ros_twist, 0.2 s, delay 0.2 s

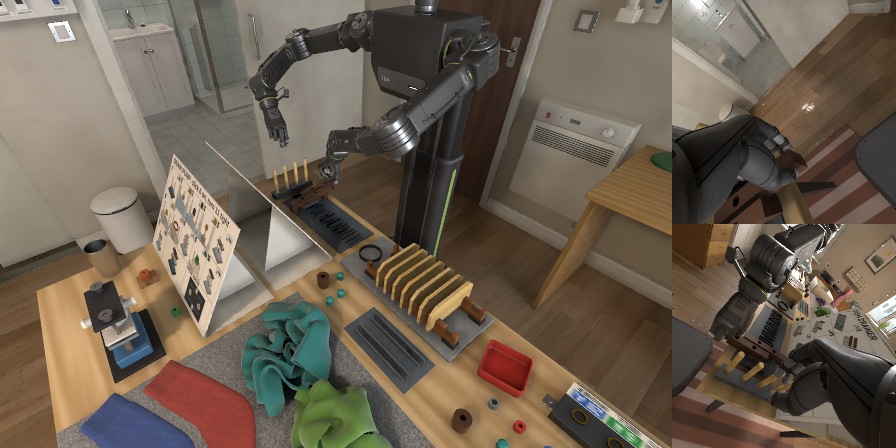R 391 -261 171, -1 0 -100, 22 98 0, 17, tips 13 25 104, 20 54 105, 5 54 106, -8 33 56, -18 33 50. L 275 -123 32, 0 16 -99, 1 99 16, 16, tips 12 -26 104, 20 -54 106, 5 -54 105, -8 -34 50, -18 -33 45. Base. Camera 921 740 734, -46 -61 -65, -79 62 -2

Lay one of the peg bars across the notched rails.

right_twist: {linear: {x: 0.000, y: 0.000, z: 0.000}, angular: {x: 0.00, y: 0.00, z: 0.00}}
right_gripper: {position: 0.017}
right_thumb: {thumb_x: 0.000, thumb_y: 0.000, thumb_z: 0.000}
right_index: {index_x: 0.000, index_y: 0.000, index_z: 0.000}
right_middle: {middle_x: 0.000, middle_y: 0.000, middle_z: 0.000}
right_ring: {ring_x: 0.000, ring_y: 0.000, ring_z: 0.000}
right_little: {little_x: 0.000, little_y: 0.000, little_z: 0.000}
left_twist: {linear: {x: 0.000, y: 0.000, z: 0.000}, angular: {x: 0.00, y: 0.00, z: 0.00}}
left_gripper: {position: 0.001}
left_thumb: {thumb_x: -0.002, thumb_y: 0.036, thumb_z: 0.019}
left_index: {index_x: 0.004, index_y: -0.015, index_z: 0.008}
left_middle: {middle_x: 0.004, middle_y: -0.011, middle_z: 0.010}
left_ring: {ring_x: -0.005, ring_y: -0.005, ring_z: -0.003}
left_little: {little_x: -0.002, little_y: -0.006, little_z: -0.006}
cmd_vel: {linear: {x: 0.000, y: 0.000}, angular: {z: 0.00}}
